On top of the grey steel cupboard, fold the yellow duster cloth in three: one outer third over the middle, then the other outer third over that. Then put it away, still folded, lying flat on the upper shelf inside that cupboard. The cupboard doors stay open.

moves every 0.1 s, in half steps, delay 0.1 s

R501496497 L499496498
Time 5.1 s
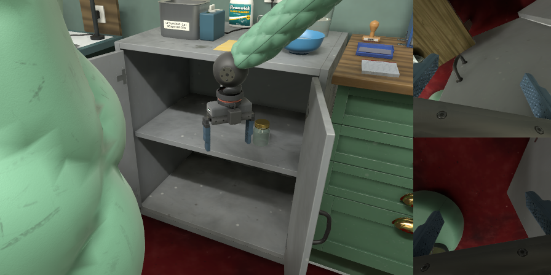C530 R520623454500600500594500535110e600476422 L374613533500600500594500535110e322568418

R499494498 L499494498
R499486498e505506496 L499486498e512486508
R499474498e505494496 L498474496e511474506
R501462497e506484495 L498462496e511462506
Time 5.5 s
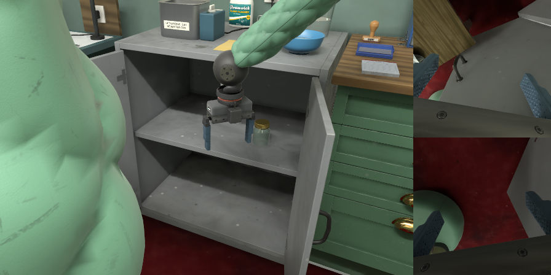C530 R520621454500600500594500535110e600475422 L374611534500600500594500535110e322567418

R500456496e505476496 L498456496e512456508
R498446496e502464499 L499448498e511452510
R499444498e498458501 L499444498e511450510
R501450497e502468499 L499452498e512454508
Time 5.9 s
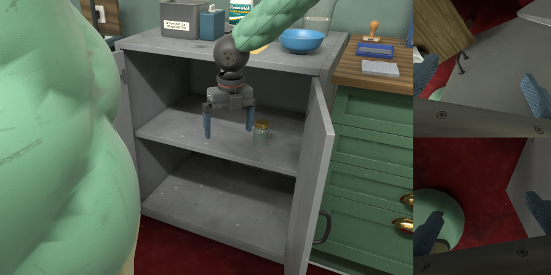C530 R519610454500600500594500535110e599462423 L374600533500600500594500535110e322557418

R500454496e504470498 L499454498e512454508
R500454496e505474498 L501454497e512454508
R500456496e505476498 L501456497e512454508
R500456496e504474498 L499456498e512454508
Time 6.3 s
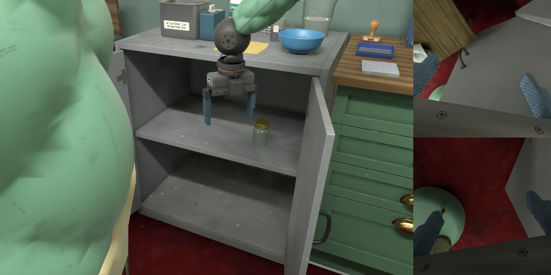C530 R520602454500600500594500535110e599455423 L374592533500600500594500535110e322550418

R499454498e504474498 L499454498e512452508
R499454498e505476498 L498454496e512454508
R500454496e505474498 L498454496e512454508
R500452496e504470498 L499452498e513452510
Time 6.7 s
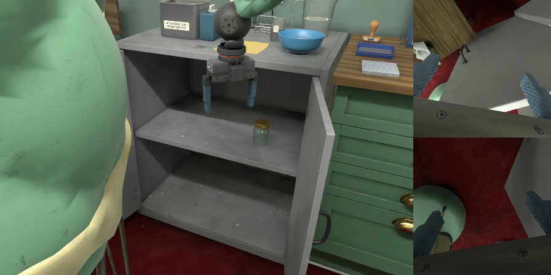C530 R520593454500600500594500535110e599446423 L374583533500600500594500535110e322541418

R498458496e505478498 L499458498e513454510
R499458498e505480498 L499458498e513456510
R501458497e505476496 L499456498e513456510
R501458497e504476498 L498458496e513456510
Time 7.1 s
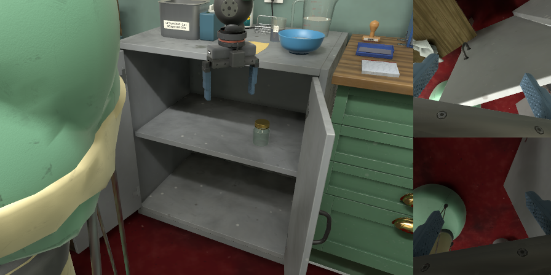C530 R520585454500600500594500535110e599437423 L374575533500600500594500535110e322532418

R498458496e505478498 L498458496e514456507
R498454496e505474498 L498454496e515454509
R500454496e505474496 L501454497e513452510
R501456497e506478495 L499458498e513454510
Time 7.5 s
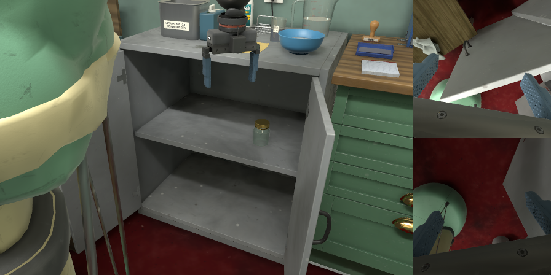C530 R519576454500600500594500535110e599429423 L374566533500600500594500535110e322524418

R501468497e510494493 L498470496e517460508
R499478498e510506493 L500480496e517470508
hold
L499496498
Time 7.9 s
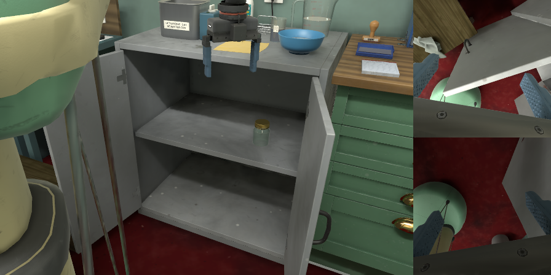C530 R520571454500600500594500535110e600423422 L374561533500600500594500535110e322516418

hold
hold
hold
hold
R501496497
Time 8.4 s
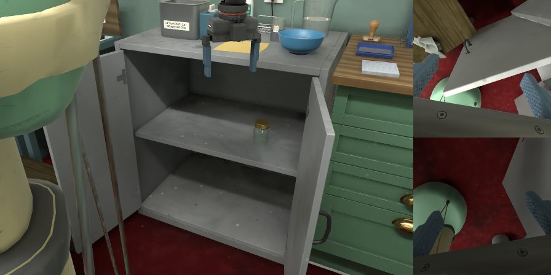C530 R519571454500600500594500535110e600423422 L374561534500600500594500535110e322516418

R504496505502502499500
R506496513504504498500
R510496522504506498500e514530483
R513496529505506498500e515536480
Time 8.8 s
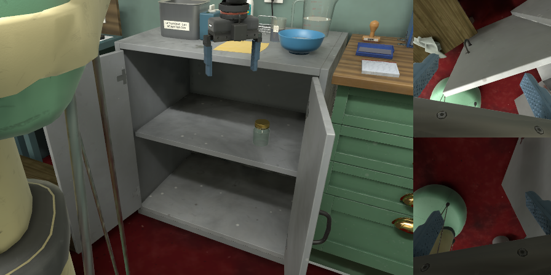C530 R520571456500600501594499533110e600423422 L374561533500600500594500535110e322516418

R516496536505508498500e513542481
R519496542505510496500e517544479
R522496549506512495500e521552473
R524496553509514496500e518560472
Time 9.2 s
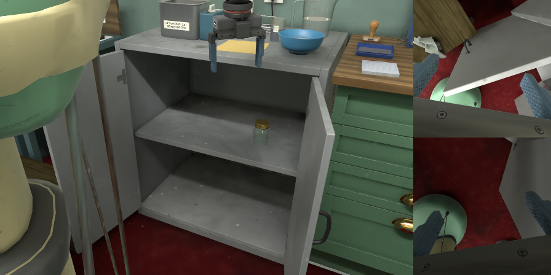C530 R524571465503600504596496526110e602427419 L374560533500600500594500535110e322516418

R526496558509516496500e518564472
R528494562507516497500e517568470
R527492565507516497500
R528492567507518497500
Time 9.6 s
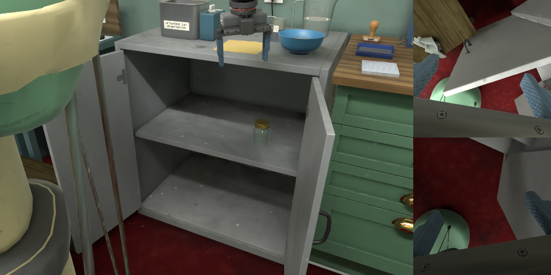C530 R530570479506599509599493515110e605434415 L374560534500600500594500535110e322516418

R528492567505520498500
R526492567505520498500e505596478
R523492566505520498500
R518490569506522499500
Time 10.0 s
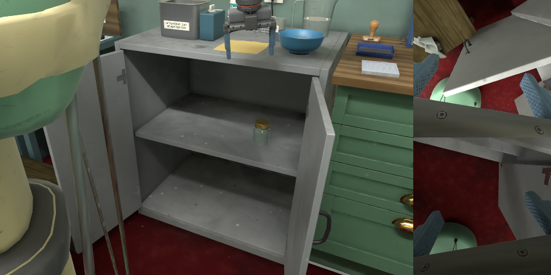C530 R535570493509599511600491501110e607446411 L374561534500600500594500535110e322516418

R517490567503522501500e491598495
R515492563501520502500
R507490560501518502500
R503492556501518502500e476596511
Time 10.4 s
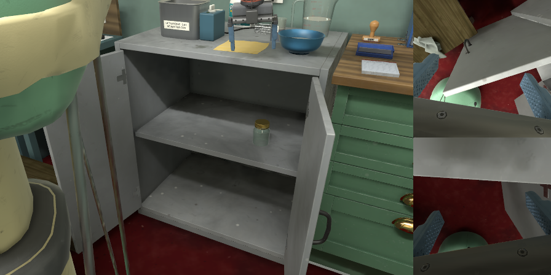C530 R539569508510599511599492485110e606460410 L374560534500600500594500535110e322516418

R499490557501518502500e471590518
R496490554499516503500e467584524
R492490550498516505500e464580527
R489490549498516505500e461576531
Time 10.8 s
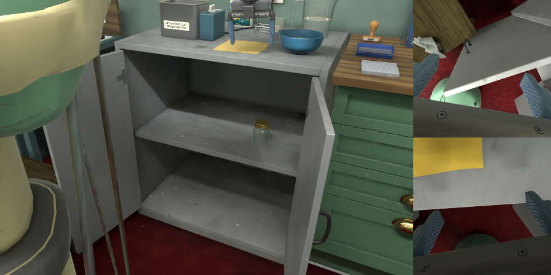C530 R539568520509599509596494473110e602474413 L374561534500600500594500535110e322516418

R486488546497514503500e458570534
R481488541495510504500
R480488538496510506500
R480486533498508505500
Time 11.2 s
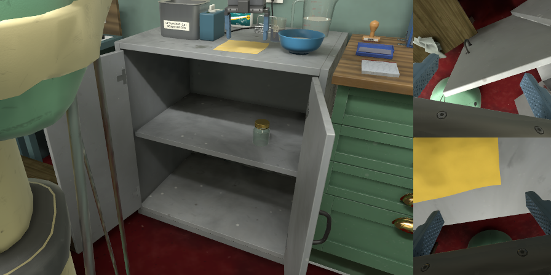C530 R535566531505600504593497463110e594488419 L374561534500600500594500535110e322516418

R481486531497508503500
R481486526497506503500
R481488522497506503500
R484488518497504503500
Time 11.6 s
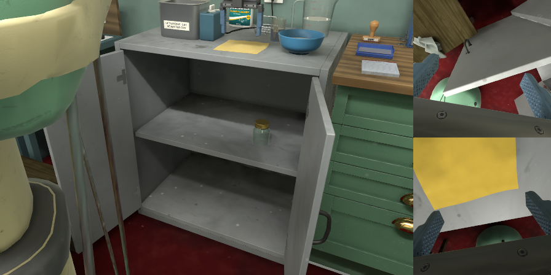C530 R531564537502600502591499459110e589493423 L374561534500600500594500535110e322516418

R485490515497504503500
R490490511
R492492506
hold
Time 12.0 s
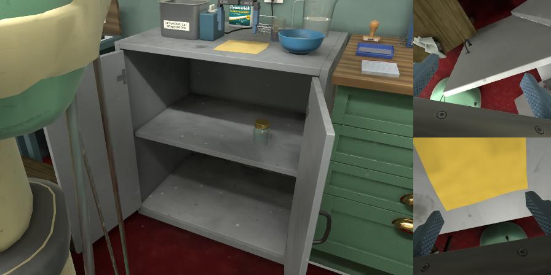C530 R529563541500600500590500457110e585496427 L374561534500600500594500535110e322516418

hold
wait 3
R500494496
R499492494
hold
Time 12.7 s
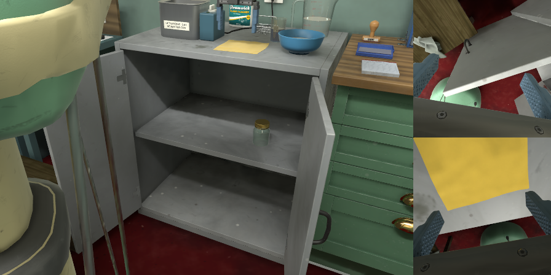C530 R528563541500600500590500457110e585496427 L374561534500600500594500535110e322516418

hold
R499496498500500500495
R502504504
R505516506500498500483
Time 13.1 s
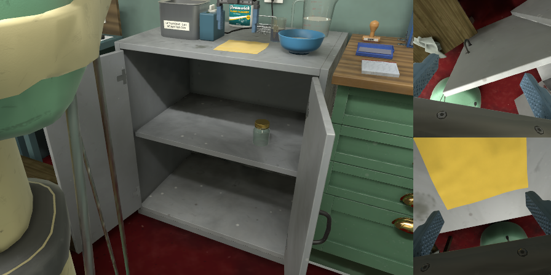C530 R528563541500600500590500457109e585496427 L374560533500600500594500535110e322516418

R511532515500496500500
R514546522500494500488
R514548522500494500500
R511546519500494500500
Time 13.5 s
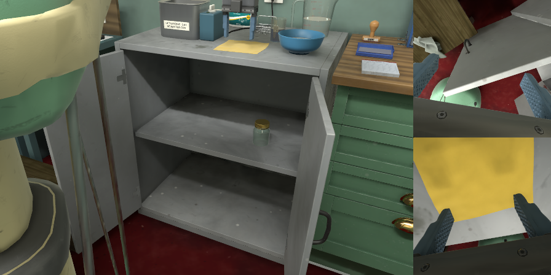C530 R531571545500600499592500460081e582499429 L374561534500600500594500535110e322516418

R508534514
R504524505
R502516499
R498512496502500499500
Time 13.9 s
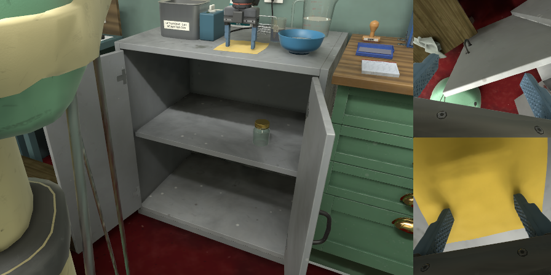C530 R532579548500600499592500462081e578504430 L374561534500600500594500535110e322516418

R491508491502500499497
R483508486500502500500
R470508478500504500500e485512507
R458508470500504500500
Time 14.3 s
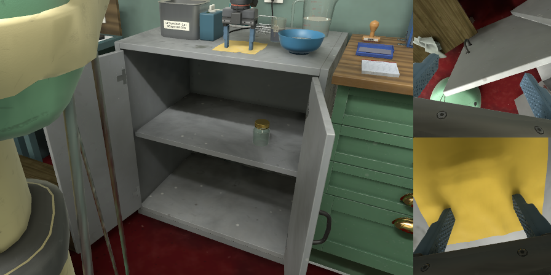C530 R530579546500600500592500461078e578504430 L374560533500600500594500535110e322516418

R453508468500504500500
R453508468498504501500
R461508471498504501500
R472508477500504500503
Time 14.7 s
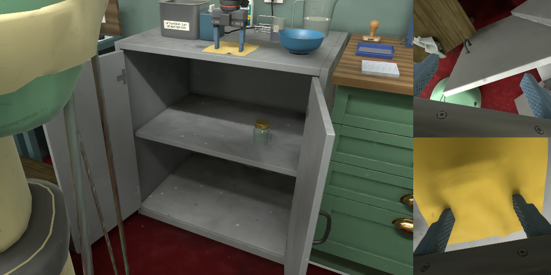C530 R521579541500600500591500458078e578505429 L374561533500600500594500535110e322516418

R485508485
hold
R498508495498500501497
hold
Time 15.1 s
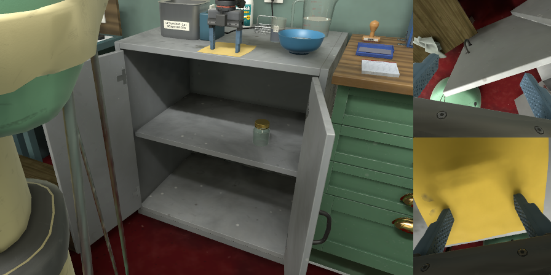C530 R519579540500600501590500457081e578506428 L374560533500600500594500535110e322516418

hold
hold
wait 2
R499494494
R501480493500500500490
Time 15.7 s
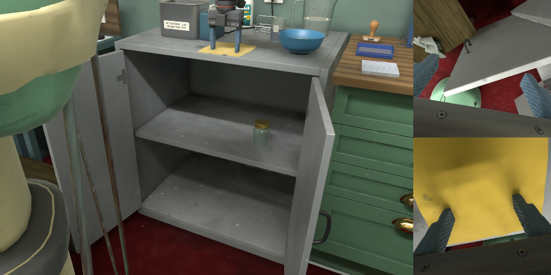C530 R519579540500600500590500457078e578506428 L374560533500600500594500535110e322516418

R520464491500498500490
R543454487500498500460
R565464484
R573484482500500500481
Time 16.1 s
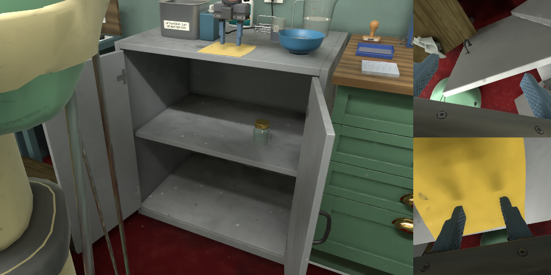C530 R527572538500600500591500458038e585499425 L374560534500600500594500535110e322516418

R561496486
R540496491
R517496494
R505498496
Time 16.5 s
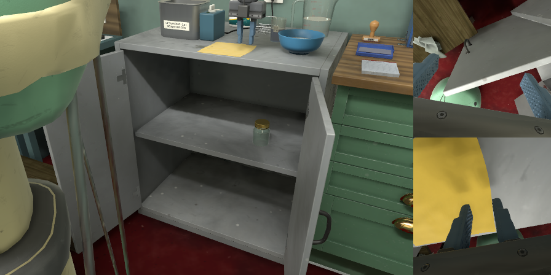C530 R536572536500600500591500458028e589495422 L374560533500600500594500535110e322516418

L498496496
hold
R500496496
R504506494
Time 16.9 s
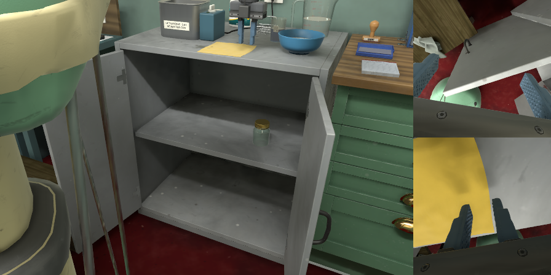C530 R536572536500600500591500458028e589494422 L374560533500600500594500535110e322516418

R506516493
R506522493500502500500 L499498498
R504520494
R500518496
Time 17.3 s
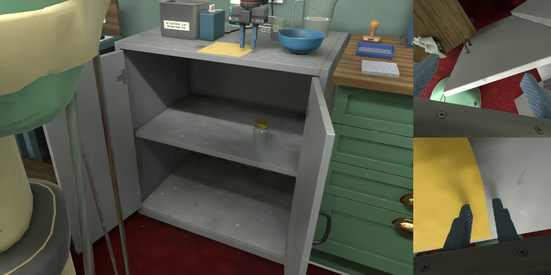C530 R538576535500600499590500457028e589495421 L374560533500600500594500535110e322516418

R498514496502500499495
R497506499
R497498499500500500489
R496498500
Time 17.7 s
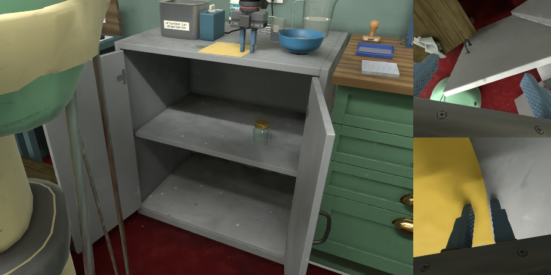C530 R537579535500600500590500457017e588497421 L374560533500600500594500535110e322516418

R494498501500500500494
R494498501
R494498501500500500497
R493498499
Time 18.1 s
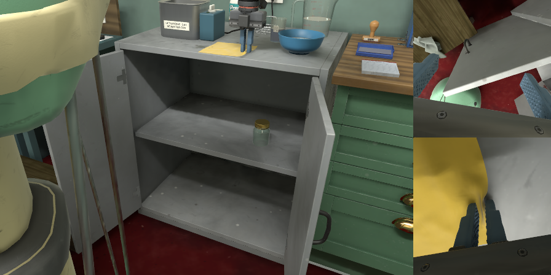C530 R536579536500600500590500457005e588498422 L374560533500600500594500535110e322516418

R493498499500500500495
R494498501
R494498501
hold
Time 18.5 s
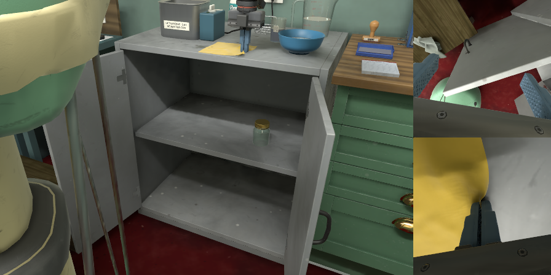C530 R535579536500600500590500457002e587499422 L374560533500600500594500535110e322516418

R497498497
R497488497499500494500
R494478501498500490500
R490468502493500484500
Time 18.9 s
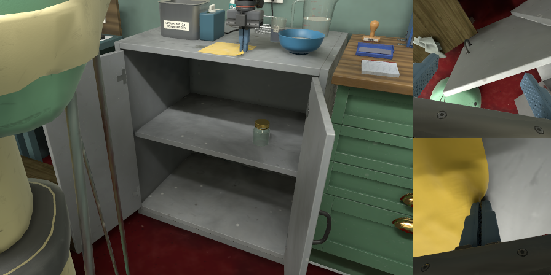C530 R534578536502600499591498458002e586499423 L374560533500600500594500535110e322516418

R486462504489500476500
R485464505488500473500
R485472505486500469500
R482478504483500468500 L498496496
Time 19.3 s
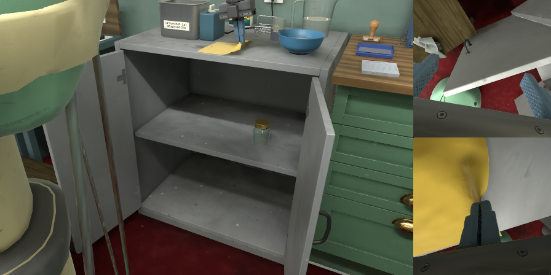C530 R531571538522597490588476459002e579500432 L374560534500600500594500535110e322516418

R483482506485500467500
R485486505485500467500
R486490502485500467500
R484492503485500467500e433514556
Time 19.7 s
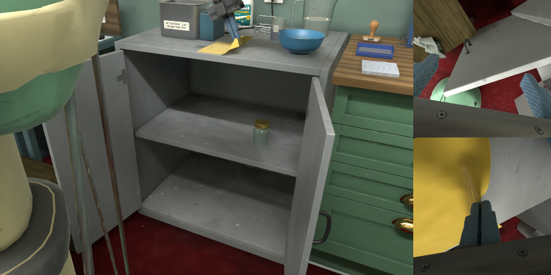C530 R529569539541589480581454462002e571503439 L374560534500600500594500535110e322516418

R484494503486500469500e438498558
R483496506487500471500e444470567
R483500506489500474500e447446577
R483504506489500476500e443440578
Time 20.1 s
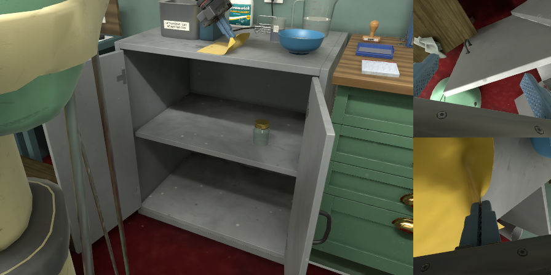C530 R524569541561573471567432469002e559497454 L374560533500600500594500535110e322516418

R479512507489500476500e429452576
R476516506490500478500e420470566
R476514506493500484500e422484557
R486508504495500489500e440494538
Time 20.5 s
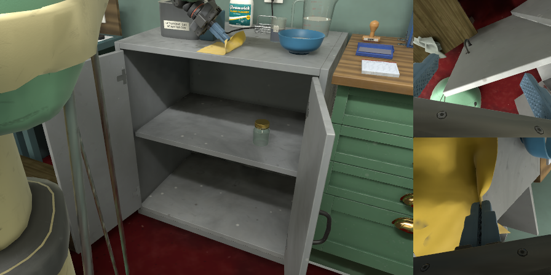C530 R521572543571562466556421474002e551489464 L374560534500600500594500535110e322516418

Re460504522
R498498496499500498510 L500496496
R498496496500500500507
R498496496
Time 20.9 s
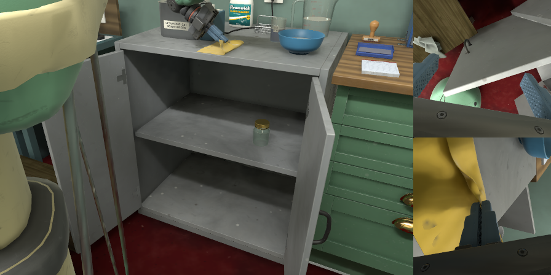C530 R520574544573558465553419475005e546487468 L375560533500600500594500535110e322516418

hold
R498496496500500500506
hold
R498496496 L498496496
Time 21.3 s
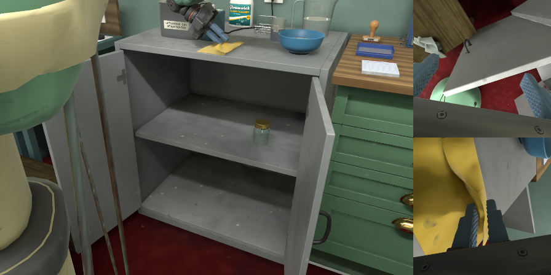C530 R520573544573559465553419475014e546487468 L375561533500600500594500535110e322516418

hold
R495492498502500504500
R486486504505500511500e485494511
R478480510510500517500e492488510
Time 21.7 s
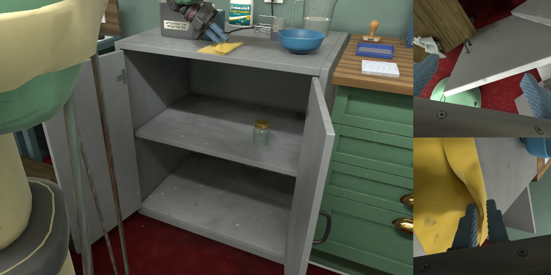C530 R519573544572560466555420475014e547487467 L374561533500600500594500535110e322516418

R472480515513502525500e498490505
R472486515514502531503
R480492513515500533500 L499496498
R484498509517500532500
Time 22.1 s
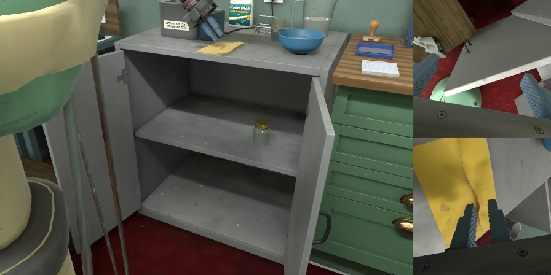C530 R513570547559576472568435468017e551483467 L374561533500600500594500535110e322516418

R486500508517502532503
R484502509517502534505
R484500509517502532500
R484500509517502532500
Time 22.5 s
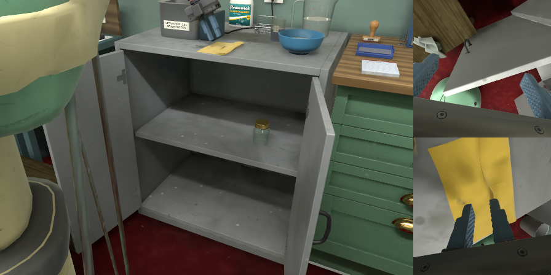C530 R510571550539590482581457460022e559482462 L374560533500600500594500535110e322516418

R484500509515502533500
R485498511516502535505
R485498511517502534500
R487498510516502530500
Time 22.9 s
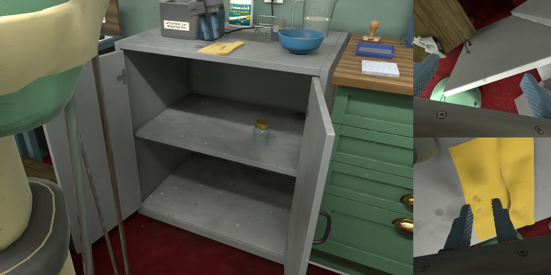C530 R507572553516598492588482456027e566481456 L374560533500600500594500535110e322516418

R489498509513502525500
R492498506509500516500
R496496500503500507500
hold
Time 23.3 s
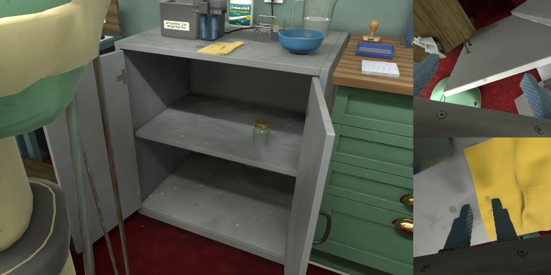C530 R506572555501600500589499454027e571481451 L374560533500600500594500535110e322516418

hold
R500508500
R500518500
R498522501e474516516
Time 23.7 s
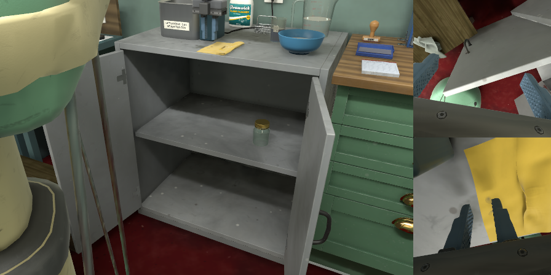C530 R505574555500600500589500454027e571482451 L374560533500600500594500535110e322516418

R500520500
R500518500
R499514498500498500496
R500506496
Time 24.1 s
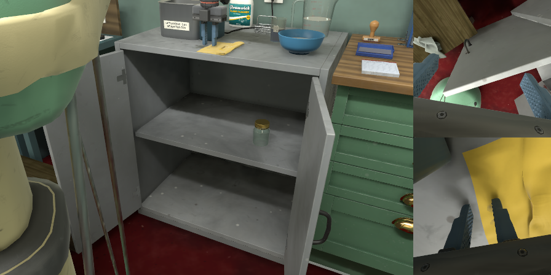C530 R506579556500600499589500454027e570483452 L374561533500600500594500535110e322516418

R504500494502500499490
R506500493
R506500493500500500494
R506500493
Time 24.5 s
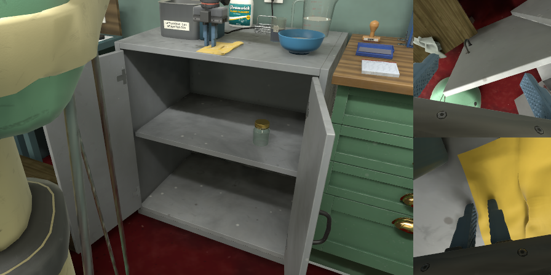C530 R506579555500600500589500455011e570483452 L374560533500600500594500535110e322516418

R506500495500500500497
R506500495
R506500493500500500495
R507500492
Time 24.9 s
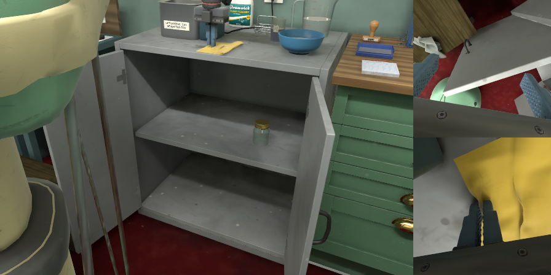C530 R507579555500600500589500455002e571483451 L374560533500600500594500535110e322516418

R506500493
R504500494
R502498495
R502488495502500505500
